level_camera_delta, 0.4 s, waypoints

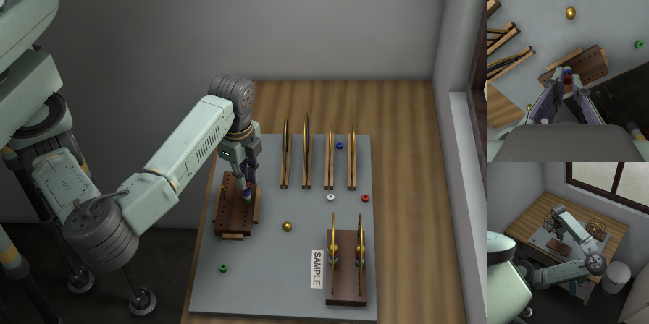R -97 1009 874, 0 100 0, -59 0 -81, 14. Base. Camera 1126, -7 74 67, 100 10 0

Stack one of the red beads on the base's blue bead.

R499509501500500500495 B500500500
